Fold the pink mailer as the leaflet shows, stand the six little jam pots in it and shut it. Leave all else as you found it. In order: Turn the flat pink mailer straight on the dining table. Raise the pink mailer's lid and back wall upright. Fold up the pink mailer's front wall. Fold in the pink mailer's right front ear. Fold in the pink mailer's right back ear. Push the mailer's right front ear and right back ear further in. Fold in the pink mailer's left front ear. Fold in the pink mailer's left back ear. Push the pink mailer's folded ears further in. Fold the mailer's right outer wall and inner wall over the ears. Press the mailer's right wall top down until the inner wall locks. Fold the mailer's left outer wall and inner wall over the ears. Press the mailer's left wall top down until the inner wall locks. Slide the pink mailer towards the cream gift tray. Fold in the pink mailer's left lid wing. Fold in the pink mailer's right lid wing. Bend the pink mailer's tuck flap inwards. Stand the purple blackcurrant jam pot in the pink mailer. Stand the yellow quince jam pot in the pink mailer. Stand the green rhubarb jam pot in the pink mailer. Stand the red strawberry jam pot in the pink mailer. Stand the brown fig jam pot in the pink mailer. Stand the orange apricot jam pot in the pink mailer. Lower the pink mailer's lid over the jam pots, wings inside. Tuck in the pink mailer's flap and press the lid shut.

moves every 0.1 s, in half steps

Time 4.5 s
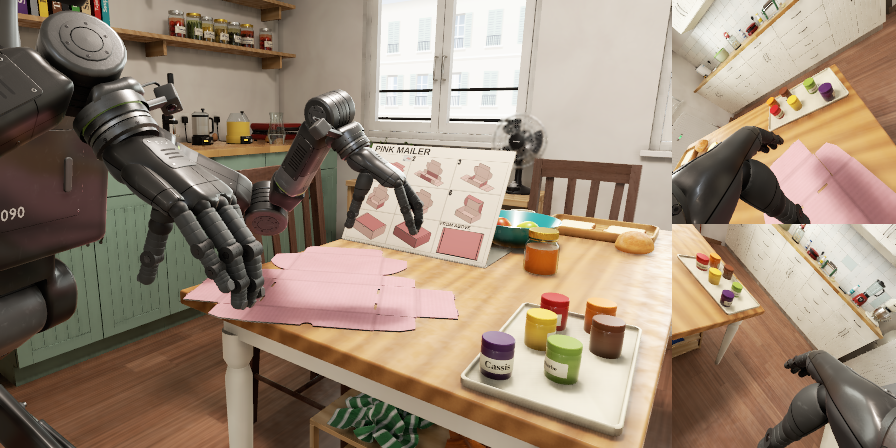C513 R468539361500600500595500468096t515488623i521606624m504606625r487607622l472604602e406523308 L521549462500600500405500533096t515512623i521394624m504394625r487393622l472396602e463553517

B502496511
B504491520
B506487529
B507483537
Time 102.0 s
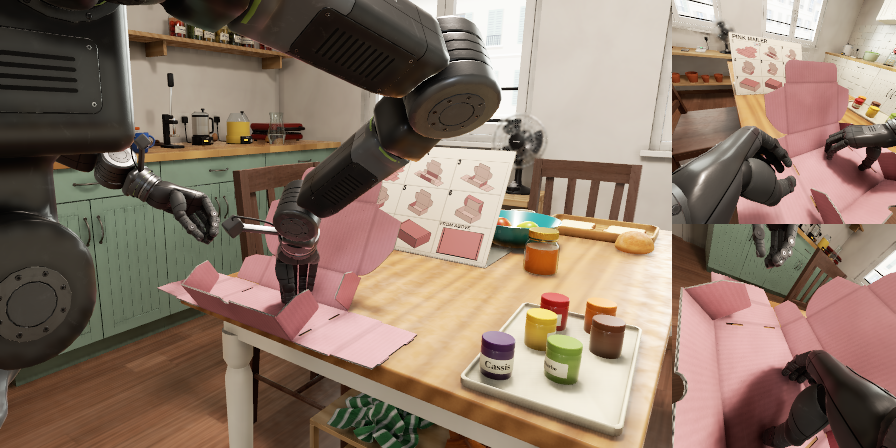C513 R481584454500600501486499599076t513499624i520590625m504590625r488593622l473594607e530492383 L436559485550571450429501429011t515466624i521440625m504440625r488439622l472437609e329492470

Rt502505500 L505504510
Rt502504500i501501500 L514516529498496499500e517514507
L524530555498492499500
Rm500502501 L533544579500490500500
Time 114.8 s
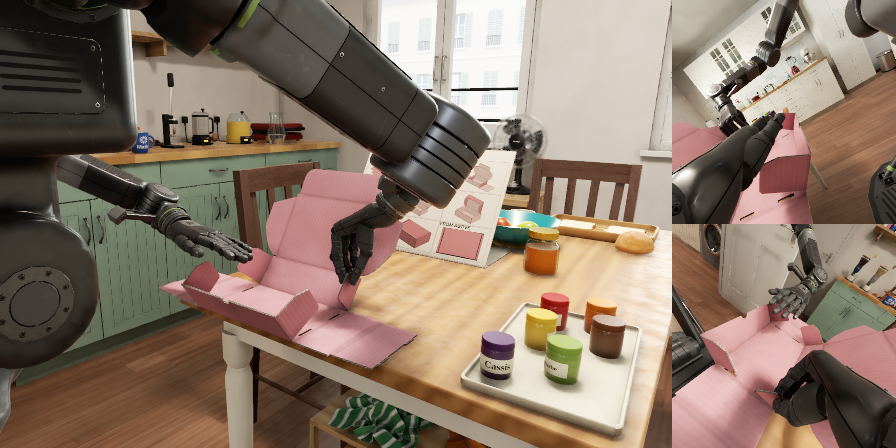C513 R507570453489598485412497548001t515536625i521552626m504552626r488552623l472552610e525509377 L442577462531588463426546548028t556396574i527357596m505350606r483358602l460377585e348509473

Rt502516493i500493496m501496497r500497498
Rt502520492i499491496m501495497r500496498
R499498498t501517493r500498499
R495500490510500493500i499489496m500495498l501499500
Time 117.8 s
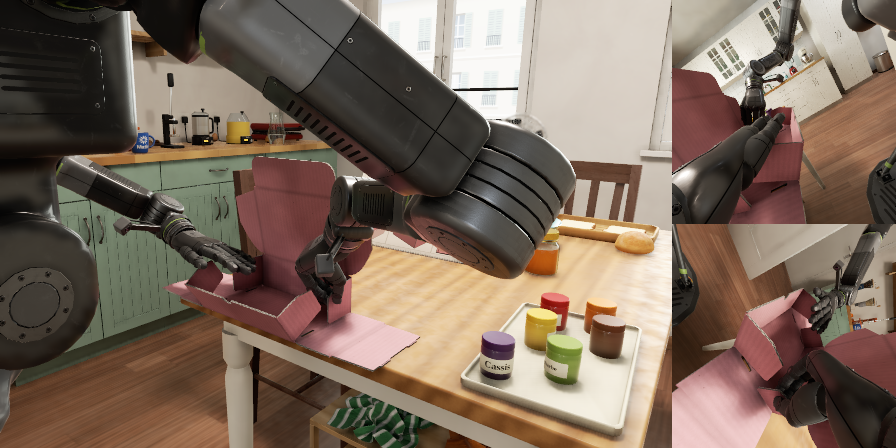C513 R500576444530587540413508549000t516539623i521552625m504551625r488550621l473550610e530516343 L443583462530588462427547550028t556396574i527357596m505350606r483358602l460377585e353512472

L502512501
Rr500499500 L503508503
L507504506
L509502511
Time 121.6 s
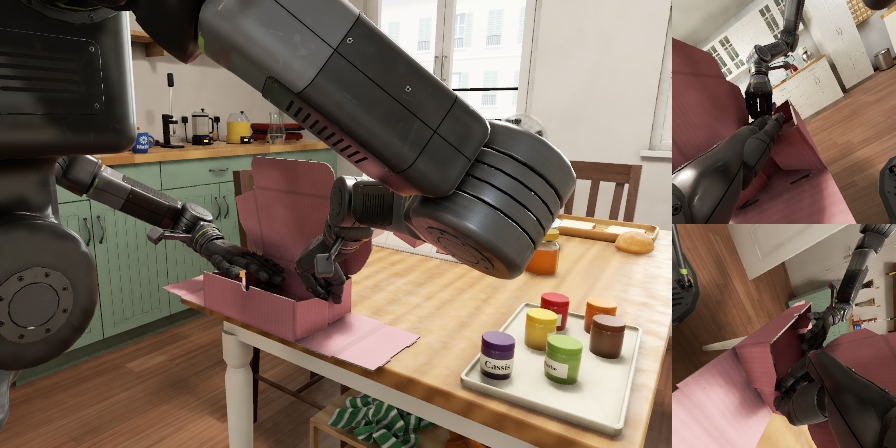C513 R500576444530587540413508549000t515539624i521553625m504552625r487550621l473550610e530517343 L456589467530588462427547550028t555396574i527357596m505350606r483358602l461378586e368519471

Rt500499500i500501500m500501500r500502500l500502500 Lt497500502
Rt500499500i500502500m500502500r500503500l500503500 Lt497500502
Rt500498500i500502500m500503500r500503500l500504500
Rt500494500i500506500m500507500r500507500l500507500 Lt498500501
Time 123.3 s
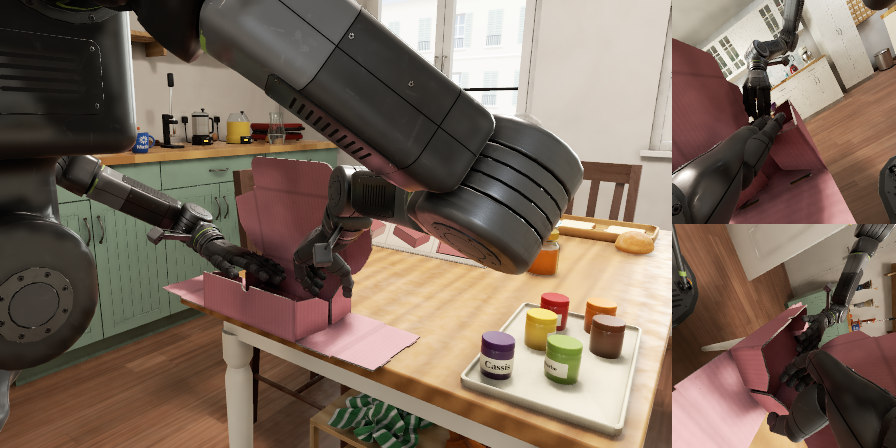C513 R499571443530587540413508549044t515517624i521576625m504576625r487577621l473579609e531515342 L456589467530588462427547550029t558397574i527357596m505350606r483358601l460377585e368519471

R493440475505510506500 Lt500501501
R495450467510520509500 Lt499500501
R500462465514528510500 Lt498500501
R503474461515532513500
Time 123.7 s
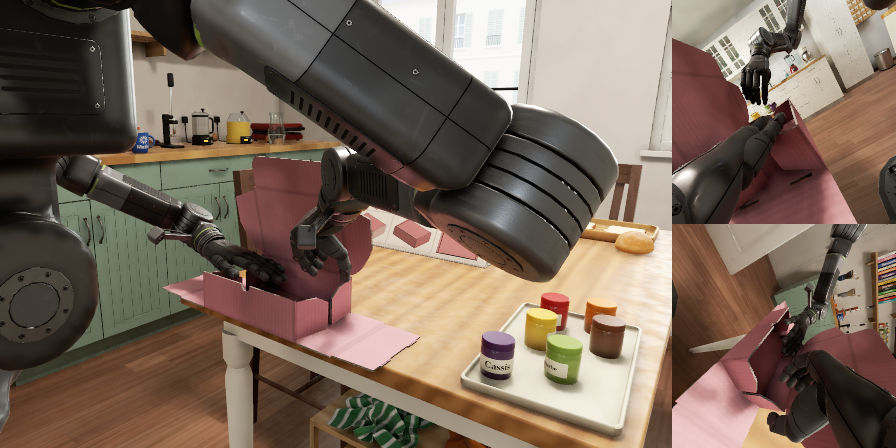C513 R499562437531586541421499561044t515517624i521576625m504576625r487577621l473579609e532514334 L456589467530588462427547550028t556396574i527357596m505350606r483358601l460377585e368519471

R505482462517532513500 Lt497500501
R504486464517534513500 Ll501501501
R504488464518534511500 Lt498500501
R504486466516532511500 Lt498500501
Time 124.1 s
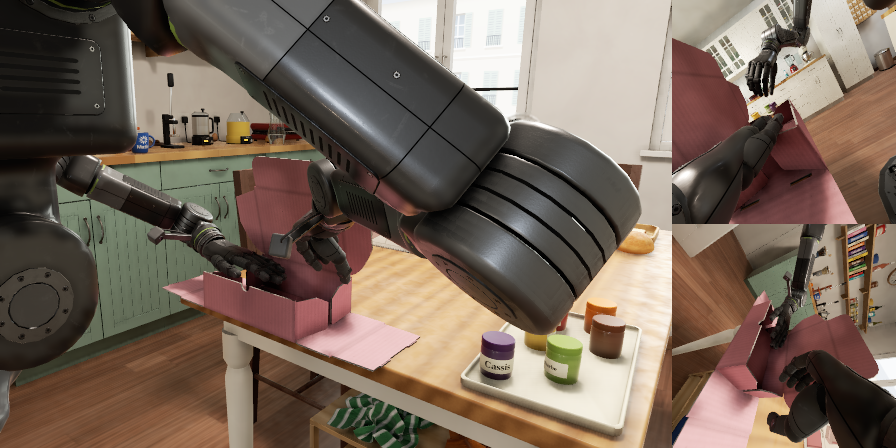C513 R500559430533584544437485576044t515517624i521576625m504576625r487577621l473579609e528516320 L456589467530588462427547550027t553396574i527357596m505350606r483358601l460378586e368519471

R504488464516532511500
R504488466515532513500
R503490468516530511500 Lt499500501
R502492480510520507500
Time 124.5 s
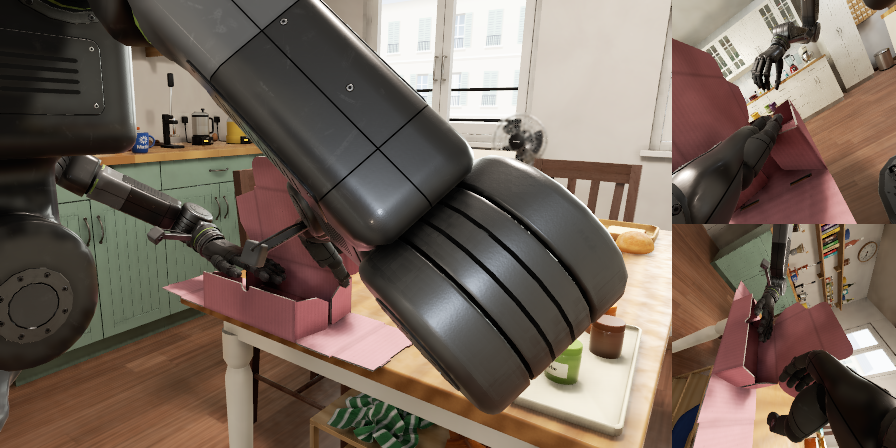C513 R500557423535582545456472585044t515517624i521576625m504576625r487577621l473579609e519520308 L456589467530588462427547550027t552395574i527357596m505350606r483358601l461378586e368519471

R502496492 Lt500500501
R502498501 Ll500499499
Lt502501501
Lt502501501l499499499
Lt502501501
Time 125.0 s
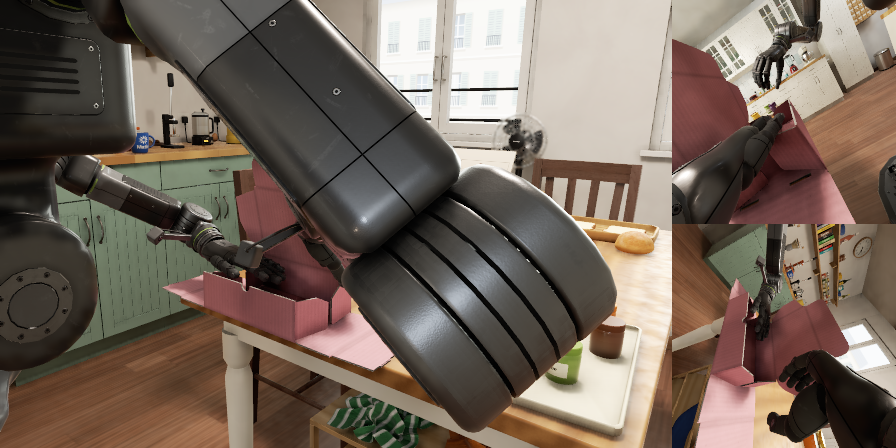C513 R501556423536582545457471586044t515517624i521576625m504576625r487577621l473579609e517521306 L456588467530588462427547550028t556396574i527357596m505350606r483358601l460377584e368519471

R499498502500502500500t500497500i500503500m500503500r500503500l500503500 Lt502502501
R490492512502512509500t500492500i500509500m500509500r500509500l500509500 Lt502502501l500501501
R481486522505524518500t500486500i500513500m500514500r500514500l500509500 Lt499500501
R476482526506532523500t500484500i500516500m500516500r500516500l500514497 Lt497499501
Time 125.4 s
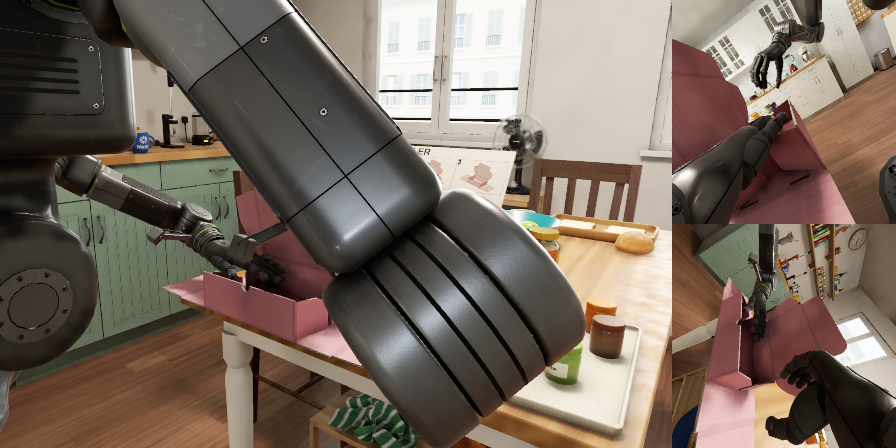C513 R499555424534583544465468588061t515509624i521585625m504585625r487586621l473587609e513526307 L456589467530588462427547550030t560398574i527357596m505350606r483358601l460377585e368519471

R476482526506534523500t500483500i500517500m500517500r500516500l500514495
R475482528508532523500t500484499i500515499m500516500r500512500l499513494
R475482528508532523500r500507500 Lt498500501
R476482526506532523500r500506500l500504498 Lt498500501l501500500
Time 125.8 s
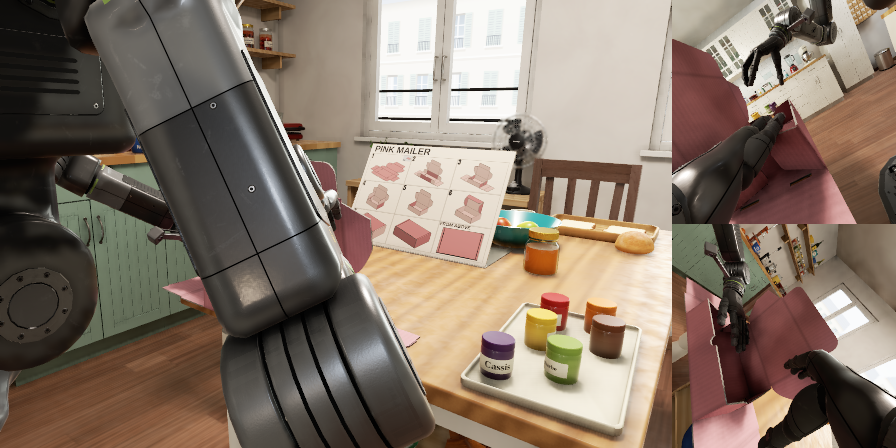C513 R494552430530586541491460591096t515489623i521605624m504605625r487603622l472603603e498538313 L456588467530588462427547550028t556396574i527357596m505350606r483358601l460377585e368519471

R476480526506534523500 Lt498500501
R476480526506534523500
R476480526508534523500
R476482526506532523500e416526551
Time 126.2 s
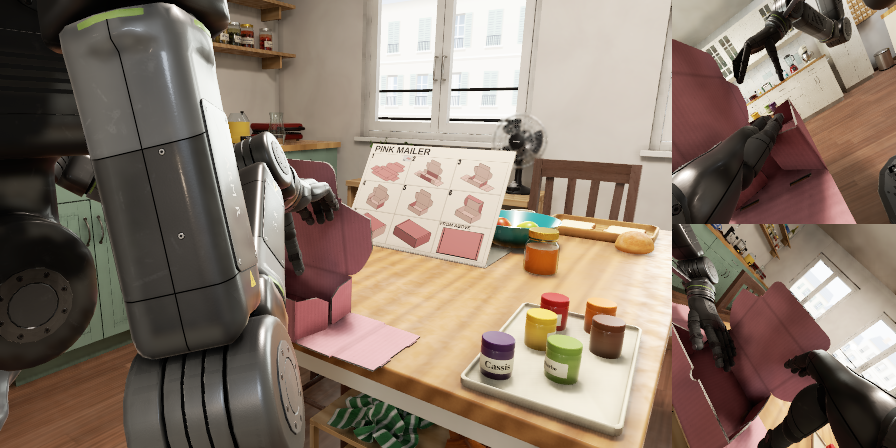C513 R489549434526589538518457588096t515488623i521606624m504606625r487607622l472605602e480547322 L456589467530588462427547550028t554396574i527357596m505350606r483358601l461377585e368519471

R479482529506532521500e434518554
R489482536507528519500e467512561 Ll499500500
R504484545506524516500e499508566
R522486552503514511500e543500567
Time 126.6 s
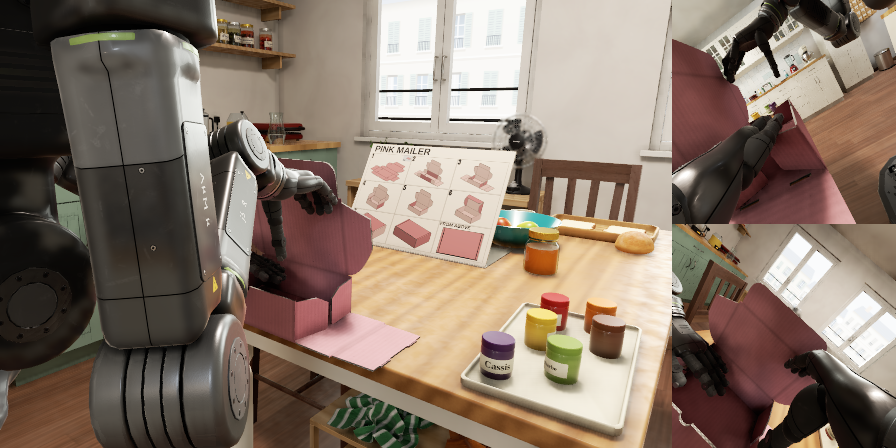C513 R486546441521590538540457581096t515488623i521606624m504606625r487607622l472605602e472550334 L456588467530588462427547550028t554396574i527357596m505350606r483358601l460377585e368519471

R536486554501506504500e578488562
R543490552e595478553 Lm500501500
R546494551e580478548 Lm500497496
R540498547e549484539 L500508494500500500500
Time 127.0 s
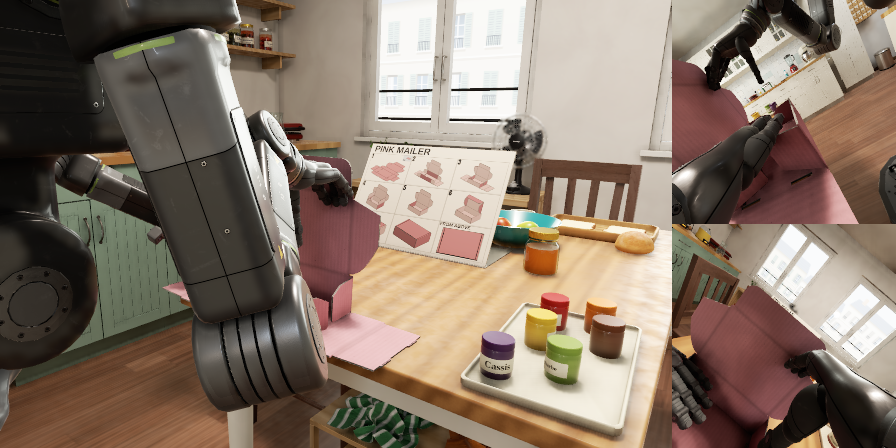C513 R493544451520591537543458580096t515488623i521606624m504606625r488605622l472605602e488546345 L456588467530588462427547550027t554396575i527357596m505352608r483358601l460377585e368519471

R536502542r500502499e526490533 Ll500499499
R531506536e515492525
R526510531r500503499e511494520 L497508495
R509504511 Lr500497496l501500500
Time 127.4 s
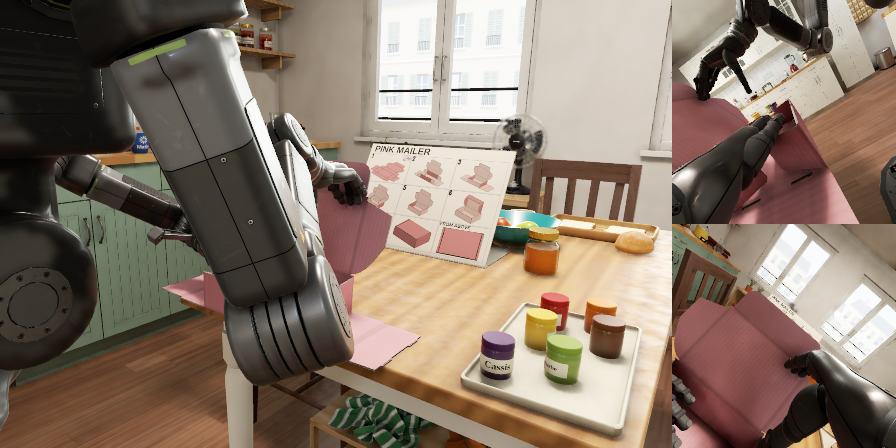C513 R499545459520591537543458580096t515488623i521606624m504606625r488606622l472605602e492545350 L456588467531588463427547550028t554396575i527357596m505350607r483358601l460376584e368519471

R490496485r500503500
R474486455 Ll501501501
R470484433e473514450 Ll500501501
R485488414 Lr499497497
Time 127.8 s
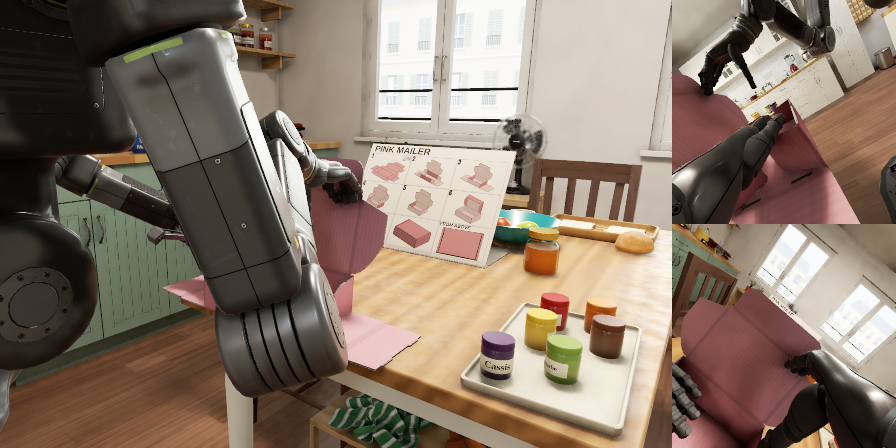C513 R496543453520590538543457580096t515488623i521606624m504606625r488608622l472605602e489546345 L456588467531588463427547550028t554396575i527357596m505350606r483358601l461377585e368519471

R507494404 Lt501500500
R519498414r500499500 Lr499497496
R515500434r500498500 Lt502501500
R508500465 Lt501501501r500500499
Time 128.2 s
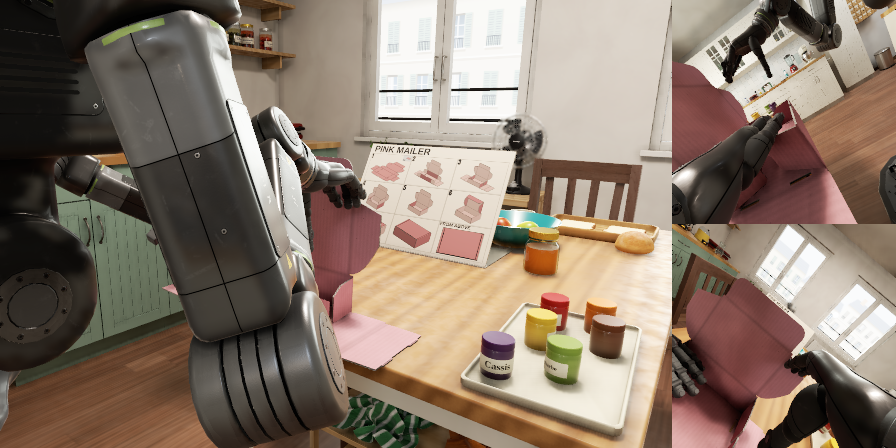C513 R497543436520590538543457580096t515488623i521606624m504606625r488607622l472605602e490545329 L456588467530588463427547550027t555396574i527357596m505350606r482354597l460377585e368519471

R504500487 Lr500501501
hold
hold
Lt500501501l499500500
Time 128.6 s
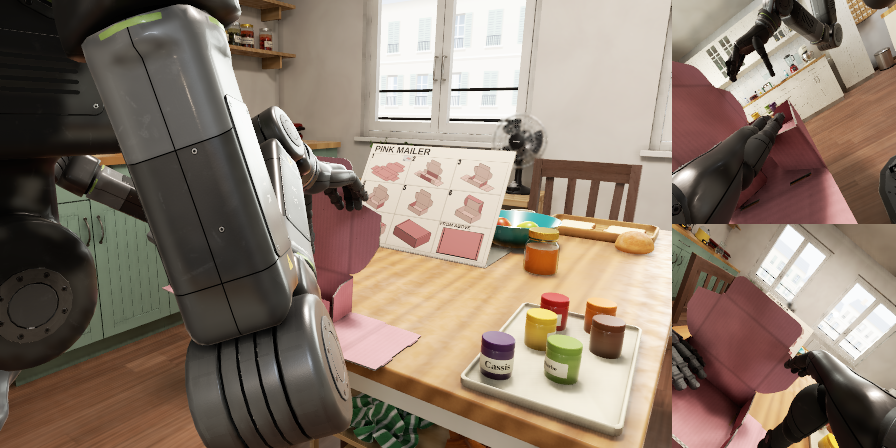C513 R498543435520590537543457580096t515488623i521606624m504606625r488607622l472605602e490545327 L456588467530588462427547550028t555396574i527357596m505350606r482355598l460377585e368519471

hold
R502500501
Lt501501501
Lt500501501
hold
Lt500500501l501500501
Lt501501501
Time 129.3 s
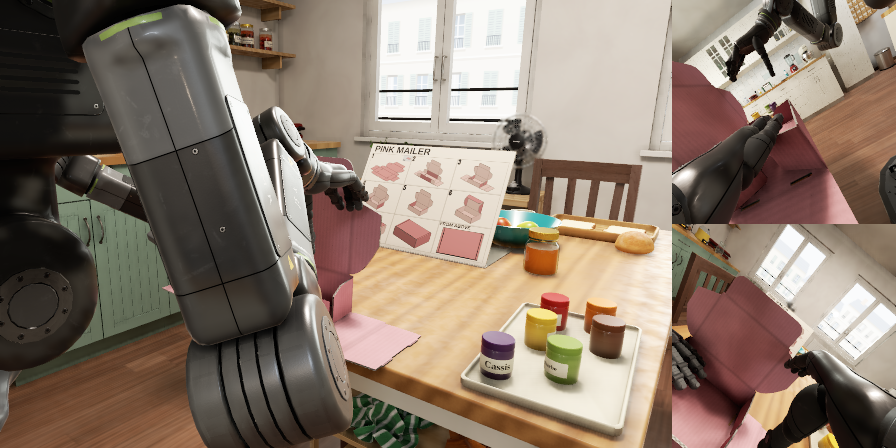C513 R498543435520590537543457580096t515488623i521606624m504606625r488607622l472605602e490545327 L456588467530588462427547550027t554396574i527357596m505350606r482355598l460377585e368519471

R506504493504492501500 Ll501500500
R514510481510478501500 Lt502502501l501502503
R519516470515466500500 Ll500503503
R521518464516462501500 Ll499499498
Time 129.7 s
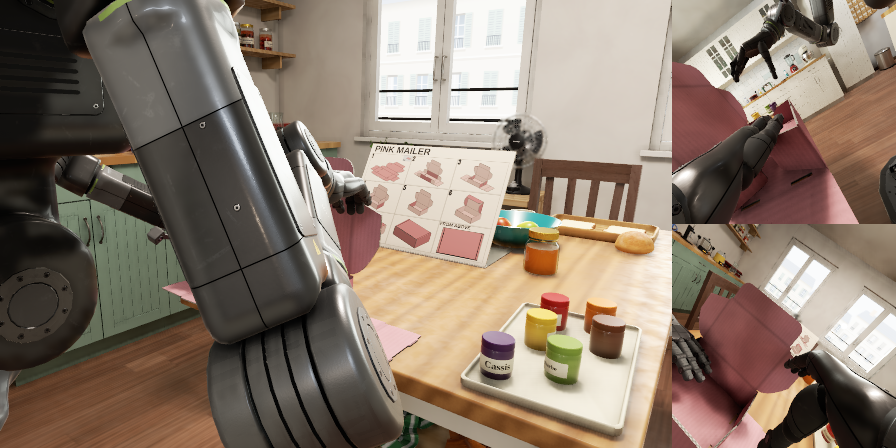C513 R500545431514588546530452582096t515488623i521606624m504606625r488607622l472605602e497540317 L456588467530588463427547550028t554396575i527357596m505350606r482355598l461380588e368519471

R521520464518462503500 Lt504502501
R520520466518460503500 L497508497500500500500t504502501l499497496
R518518468518460503500 Lt504502500
R520518468518460501500 Lt502501500
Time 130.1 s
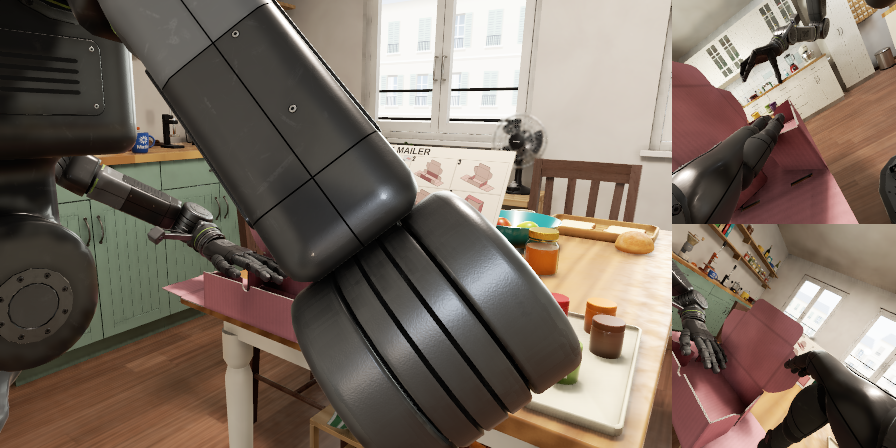C513 R503549425499582557509443582096t515488623i521606624m504606625r488607622l472605602e511524301 L457588467530588463427546550029t555397574i527357596m505350606r482355598l460377584e368519471

R520520468518462503500
R520518468518462503500
R520518468516460503500 Lt501500501
R522518469516460501500 Lt500500501l501501501
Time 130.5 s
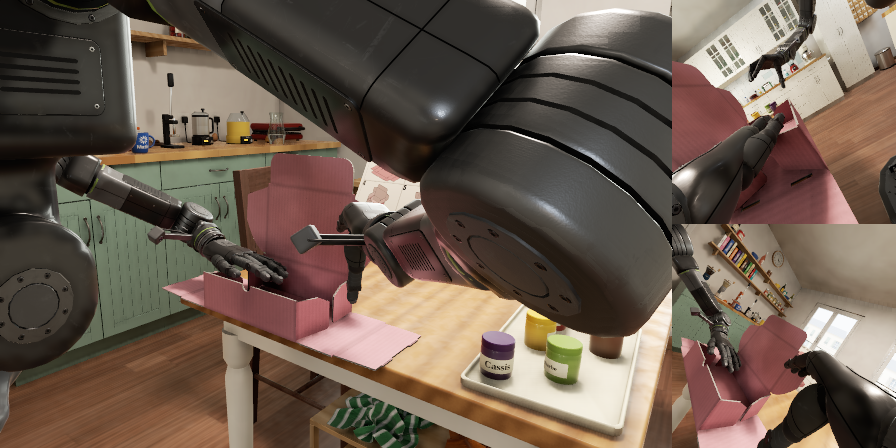C513 R507552419483575564489434574096t515488623i521606624m504606625r488607622l472605602e524506299 L457588467530588463427546550028t556396574i527357596m505350606r482355598l460376584e368519471

R522518469518460501500 Lt497499501
R520518468518460503500 Lt495499500
R520522468516460503500 Ll500501501
R519528470516460503500
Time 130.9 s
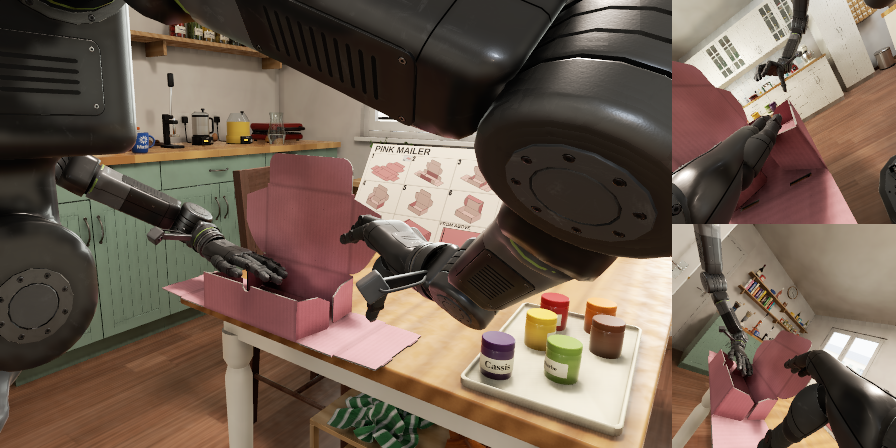C513 R510556413465567566472426561096t515488623i521606624m504606625r488607622l472605602e531500303 L456589467530588463427546550027t551395574i527357596m505350606r482355598l461378585e368519471

R518544474514464502500 Lt497499501l500501501
R516562480512470501500 Lt498500501l500501501
R512576487508480500500
R507584496 Lt501501501
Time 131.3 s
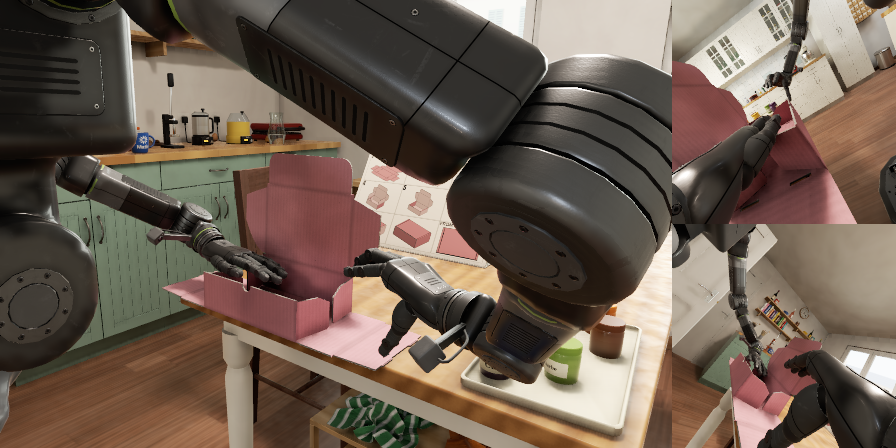C513 R513568409453561563463421549096t515488623i521606624m504606625r488607622l472605602e530508312 L456589467530588463427547550026t549394574i527357596m505350606r482355598l461379586e368519471

R503580503500496500500 Lt501501501l500500501
R497570510
R491552516 Ll500499499
R485536523 Lt500501502l499499498
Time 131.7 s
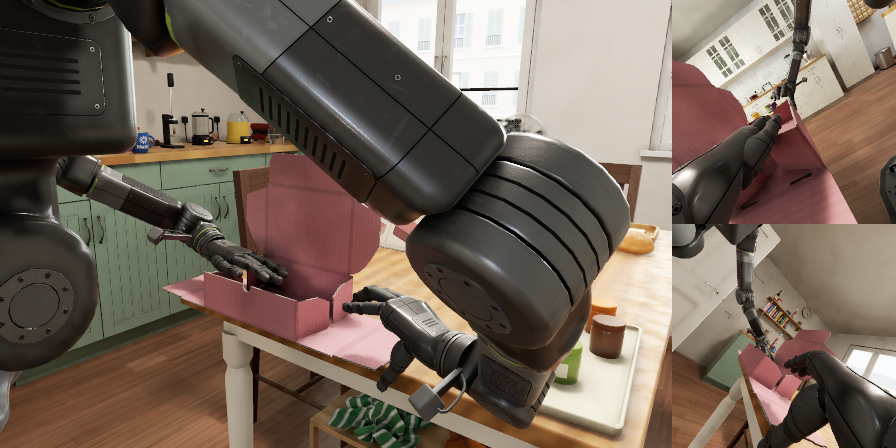C513 R512581410452561563463421549096t515488623i521606624m504606625r488607622l472605602e526518319 L456589467530588463427547550027t550395574i527357596m505350606r482355598l460378586e368519471

R482520526 Ll499498498
R479510527
R480498525
R482484520 Ll500501501
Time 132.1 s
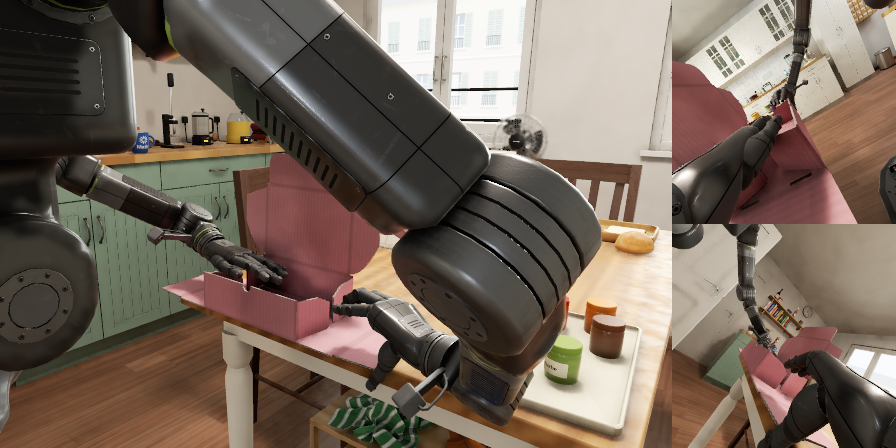C513 R509583415452562563462421549096t515486622i521606624m504606625r488607622l472605602e525521323 L456588467530588463427547550027t551395575i527357596m505350606r482355598l460376585e368519471

R488468513 Ll501502502
R489454509t500503501
R491444510t500504501 Lt500501500l500499498
R486436511 Lt500501500
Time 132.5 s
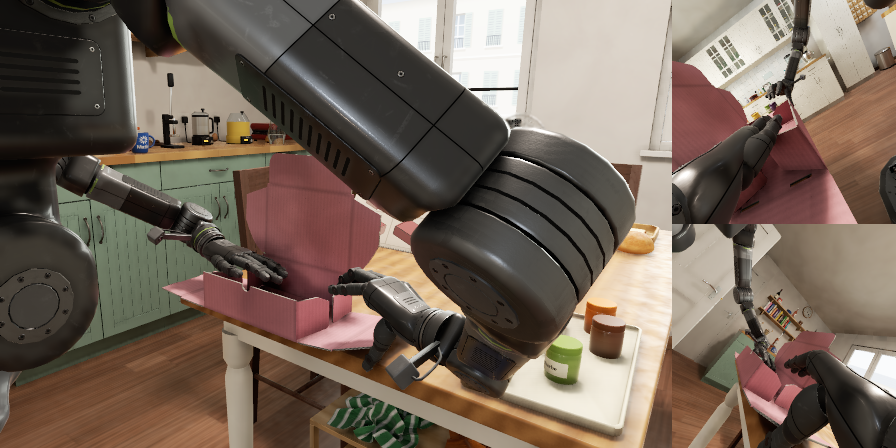C513 R507574417452562562462421549096t515487622i521606624m504606625r488607622l472605602e527517320 L456588467530588463427547550027t550395574i527357596m505350606r482355598l460377585e368519471

R481432515501500498500t500504501 Lt500500501
R475432520502498494500 Lt504501501
R470436525500494492500t500502501 Lt501500501m500501500
R468438530500492487500 Lt498500500m500497496
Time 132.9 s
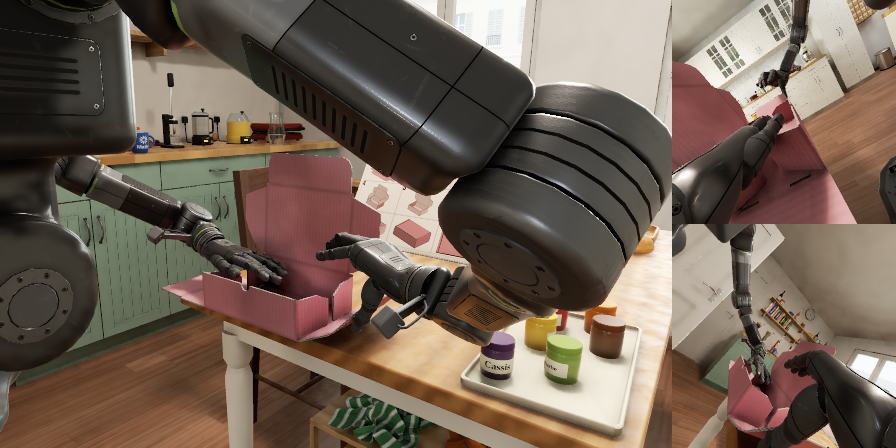C513 R502562420454564562458423548096t515488623i521606624m504606625r488607622l472605602e530511317 L456588467530588462427547550026t554395574i527357596m505352608r482355598l460377584e368519471

R468440537499490483500 Lt496499501l500500501
R469444541499490481500t500502500 Lt497500501
R467450542498488479500 Lt500501501l500501502
R458456542497488480500t500501500
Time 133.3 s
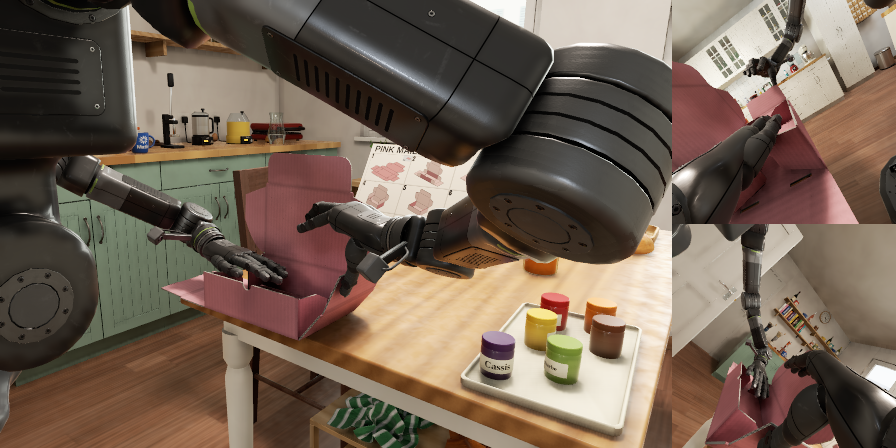C513 R496552428458570558445430545096t516488623i521606624m504606625r488607622l472605602e534506320 L456588467530588463427547550026t550395574i527357596m505350607r482355598l460377585e368519471

R452464544499488481500 Ll500502502
R445472544499488481500 Lt500500501l501503503
R445482544500488479500t499503500 Lt501500501l501502501
R443490546499488477500 Ll500499499
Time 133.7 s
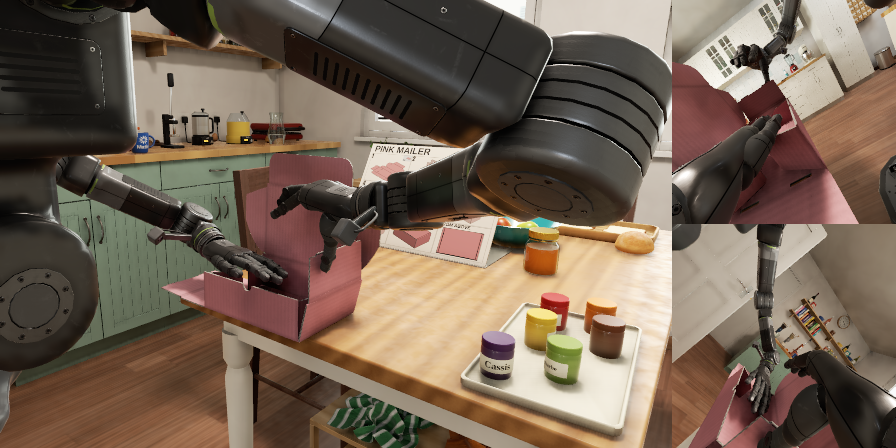C513 R487548436464576554433439541096t516489623i521606624m504606625r488607622l472605602e538503330 L456589467530588463427546550026t552395574i527357596m505350606r482355598l461380588e368519471

R445500546499490481500t499503500 Lt500501501l499498497
R447510547500494487500t499504501 Ll499498497
R452526542500496494500 Lt500501501
R457538540 Ll500499499
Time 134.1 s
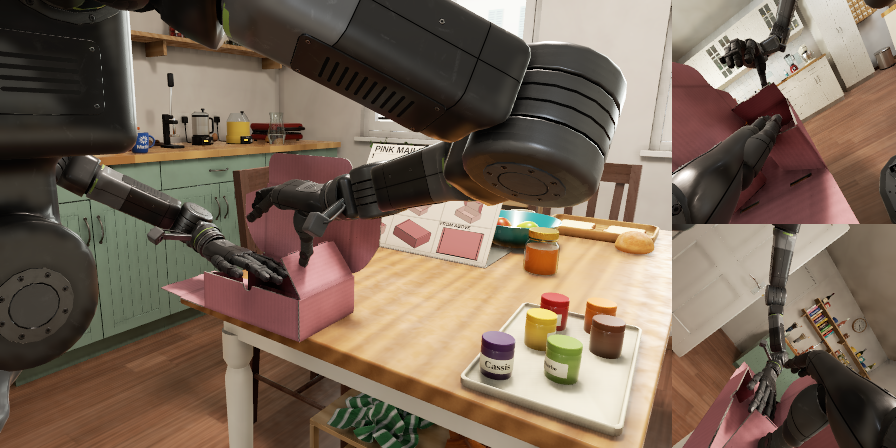C513 R477551445468579552426445539096t516490623i521606624m504606625r488607622l472605602e539503343 L456588467530588463427547550027t550395574i527357596m505350606r482355598l460377584e368519471

R464548529 Lt501501501l500498498
R475556520
R487544509 Ll500499500
R498518501
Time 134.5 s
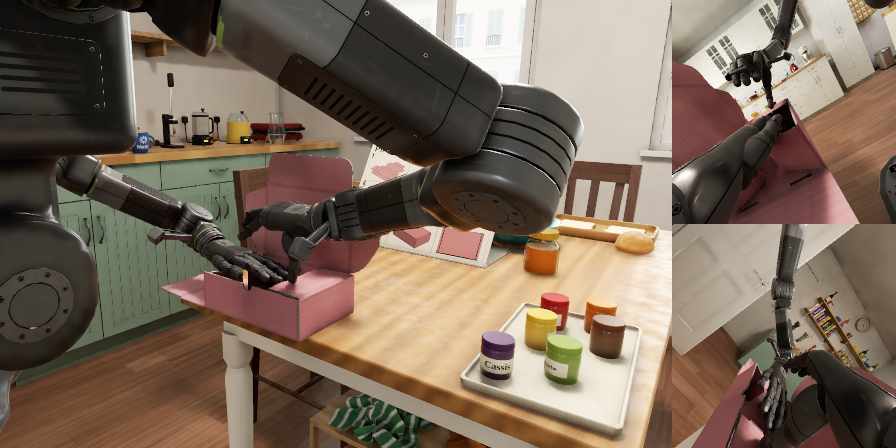C513 R473560448468579552426445538096t514492623i521606624m504606625r488607622l472605602e535509348 L456588467530588463427547550027t550395574i527357596m505350606r482355598l460375583e368519471

R509484492 Lt500500501l500502502
R522454483t502500500 Ll500501501
R540436470 Lt500501501
R559430457t503499500 Lt499500501l500501501
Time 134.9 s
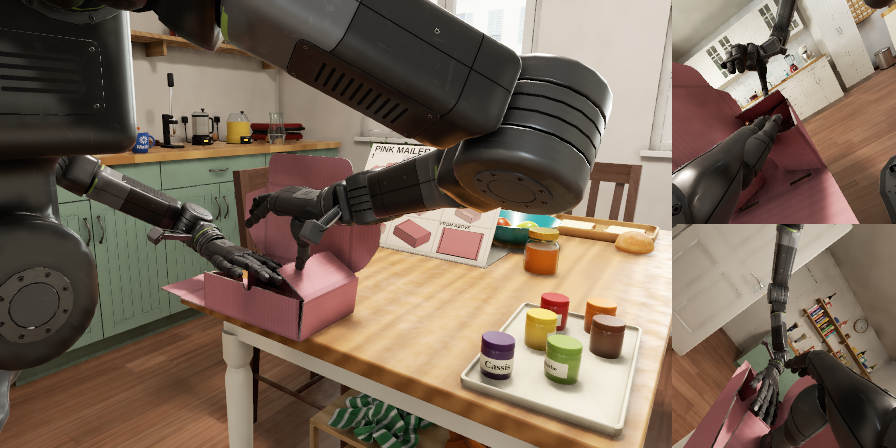C513 R478551444468579552426445538096t515492623i521606624m504606625r488607622l472605602e538505345 L456588467530588463427547550026t550395574i527357596m505350606r482355598l460376584e368519471

R576442445
R589464439 Lt499500500
R584486441t500498500 Lt501501500
R572496452t499496500
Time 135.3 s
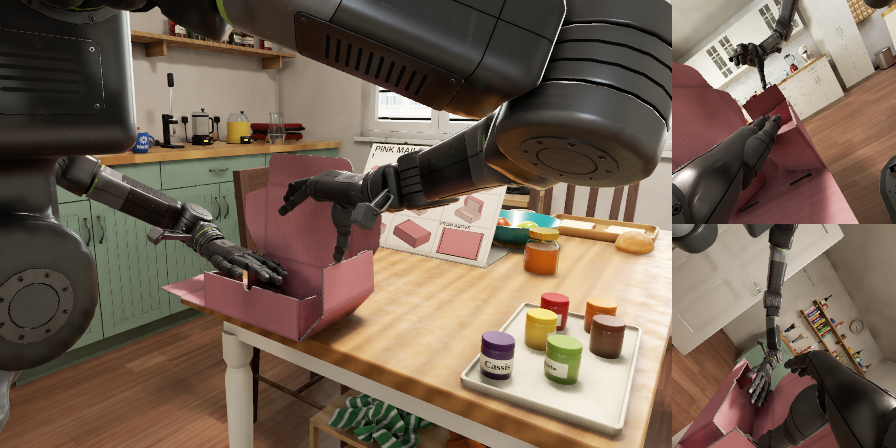C513 R494545433468579552426445538096t516491623i521606624m504606625r488607622l472605602e540497330 L456588467530588463427547550026t550394574i527357596m505350606r482355598l460378585e368519471

R546500470 Lt500500501
R520500487
R505500497
Lt500501501
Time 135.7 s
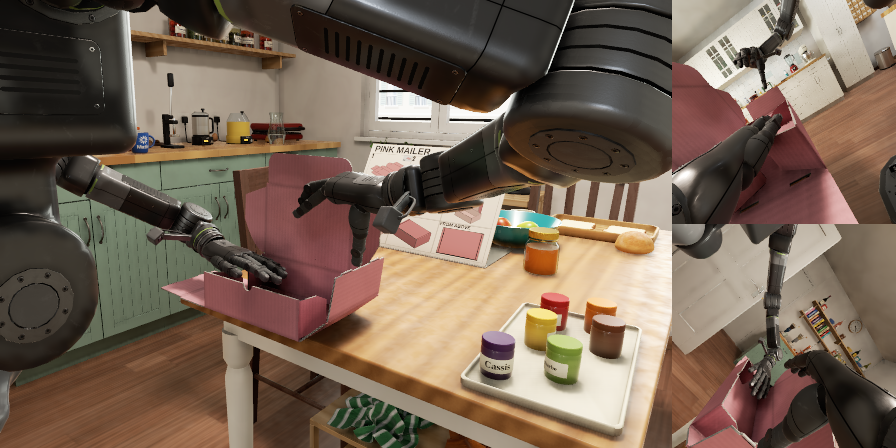C513 R498545430468579552426445538096t515488623i521606624m504606625r488607622l472605602e540496326 L456589467530588463427547550026t551394574i527357596m505350606r482355598l460378585e368519471

hold
Lt502502501
Lt501501501
R496500501 Lt500500501l501500500
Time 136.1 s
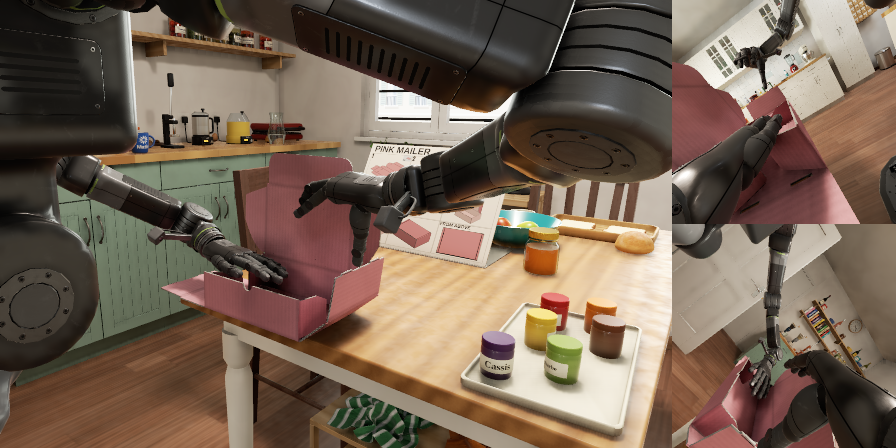C513 R499545430468579552426445538096t515488623i521606624m504606625r488607622l472605602e540496326 L457588467530588463427547550027t551395574i527357596m505350606r482355598l460378585e368519471

Lt499500501
Lt500501501
Lt501501501
Lt501501501
Lt500500501l499500500
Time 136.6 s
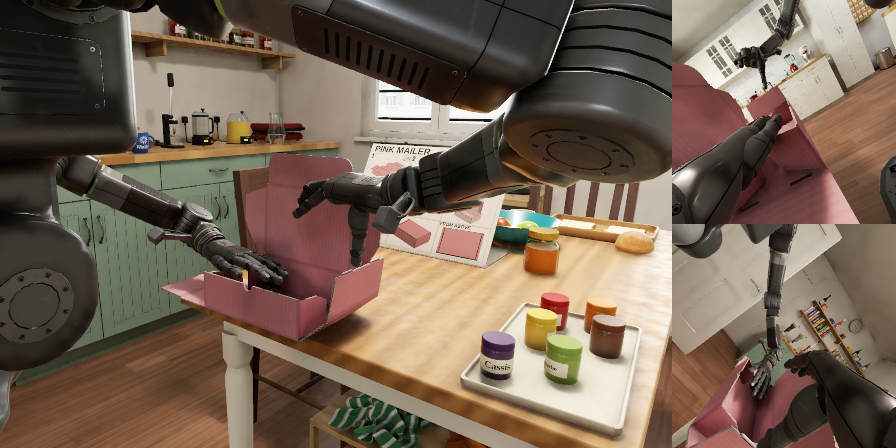C513 R498545430468579552426445538096t515488623i521606624m504606625r488607622l472605602e540496326 L456588467530588463427547550027t552395575i527357596m505350606r482355598l461378585e368519471

hold
R502500499t500507501i500498501m500497500r500497500l500498501 Lt501501500
R523508494498496499500t500512501i500492501m500491500r500492500l500494503 Lt499501500
R549518489499490498500t500515501i500489501m500487500r500488500l500492504 Lt501501500
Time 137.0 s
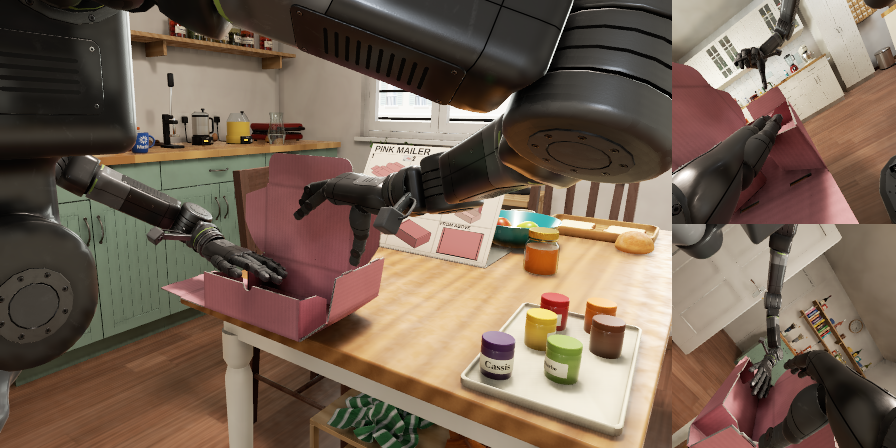C513 R500546430467579552426445538092t516495624i521602625m504602625r488603622l472602604e540496326 L456588467530588463427547550027t551395574i527357596m505350606r482355598l460377585e368519471

R577530485499484498500t499512500i500488500m500487500r500488500
R594538480497482497500t499512500i500489500m500487500r500488500l500496502 Lt503501501
R589548472496486499500t500507500i500489500m500488500r500488500l500493503 Ll500499500
R572554469498490499500t500508500i500489500m500489500r500489500l500488503 Lt500500501
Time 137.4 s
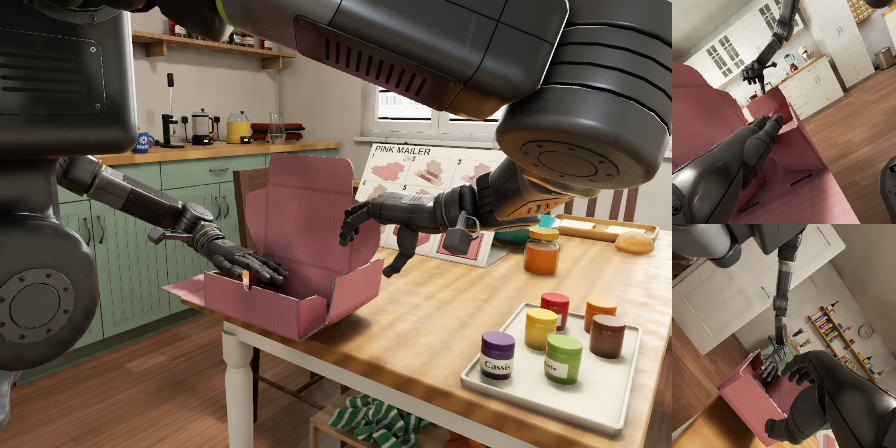C513 R516553426463580547421446531060t515510624i521586626m504585625r488586622l472594607e540498330 L457588467530588463427546550027t553395574i527357596m505350606r482355598l460377585e368519471

R540560478t501512499i500497500m500499500r500496500
R510558495t500501500i500499500m500499500r500499500l500498500 Lt498500500l500499499
R479544515t500501500i500497500m500498500r500498500l500497500 Ll500500499
R463526527t501513498i500489499m500493499l500496500 Lt500501501l500500501
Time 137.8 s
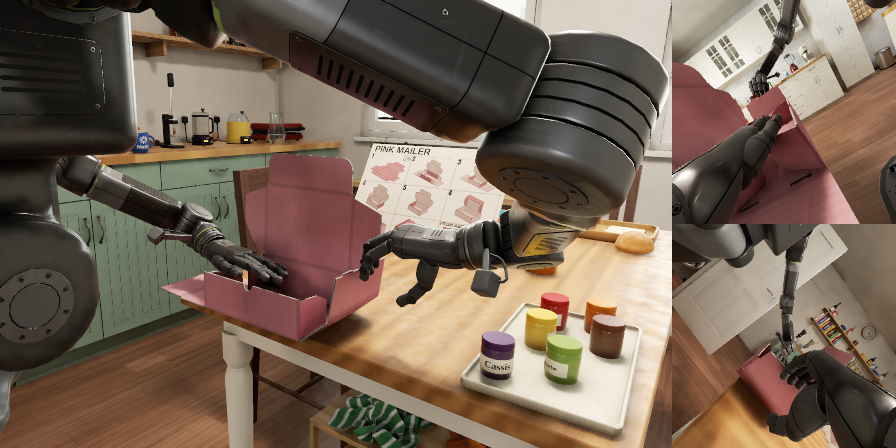C513 R520564423462580546421446529050t515516624i521581626m504581625r488581622l472585609e538503333 L457589467530588463427547550026t551395574i527357596m505350606r482355598l460376584e368519471

R452504536t500499500i500498500m500499500l500499500 Lt499500501l500499499
R448492535499500498500m500500501l500499500 Lt498500501l500501501
R448482537499500498500t499492501
R448480537497502495500i500501500
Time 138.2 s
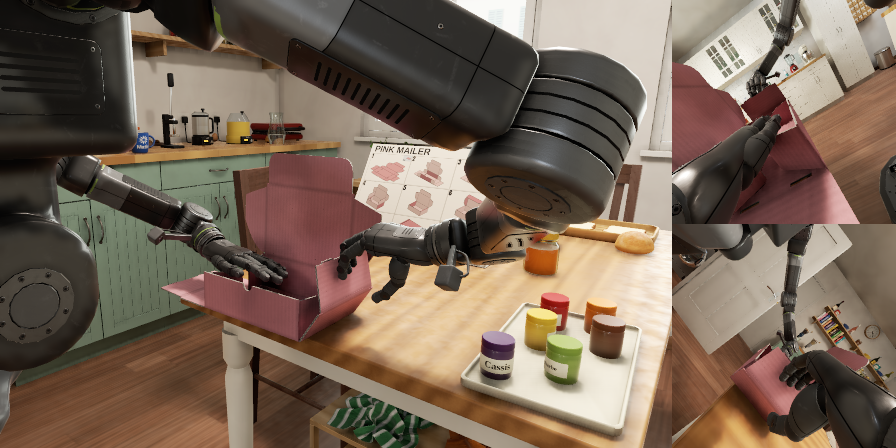C513 R510564430463581545420447529047t515516624i521578626m504578626r488579622l472582609e538504337 L456589467530588463427547550026t549394574i527357596m505350606r482355598l460377585e368519471

R447482539494502492500
R445490538493502490500m500501500
R447500539490504485500
R448512535485506481500
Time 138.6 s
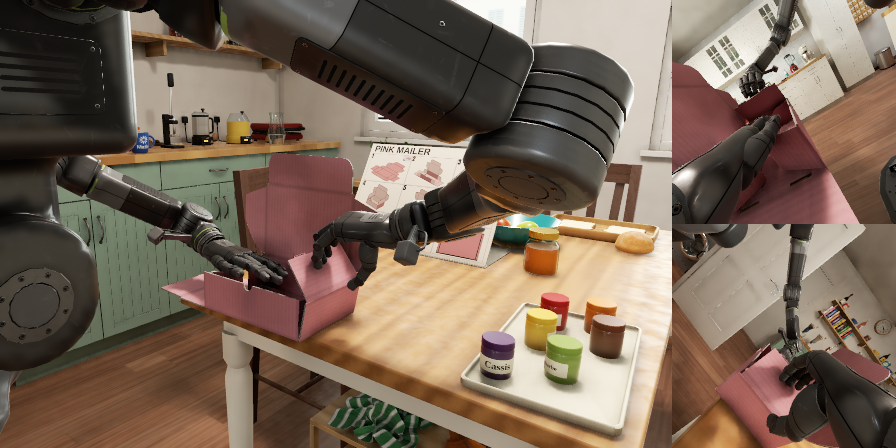C513 R501562438469585542418454533048t515515625i521578625m504579626r488579622l472581610e539503342 L456589467530588463427547550026t548394574i527357596m505350606r482355598l460378585e368519471

R454524530482506476500i500501500
R462534524479506471500 Lm500501500l500499500
R472542517476506468500 Lm500497496
R480544511477508466500
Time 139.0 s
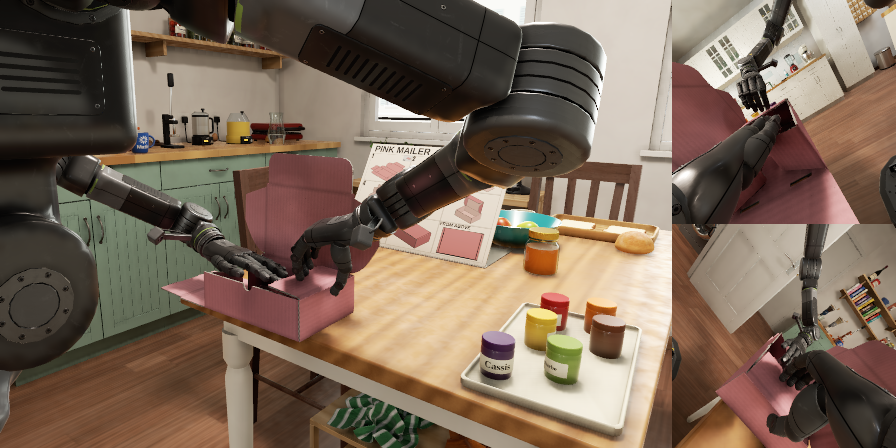C513 R494569442487594530413475541048t515515625i521578625m504579626r488579622l472581610e540497353 L456589467530588463427547550025t548394574i527357596m505352608r482355598l460377585e368519471

R488548505478508469500i500501500 Ll500499499
R493546502479506471500i500501500 Ll500500499
R498530501487504481500 Ll501500500
R500512500i500499500 Ll500499499
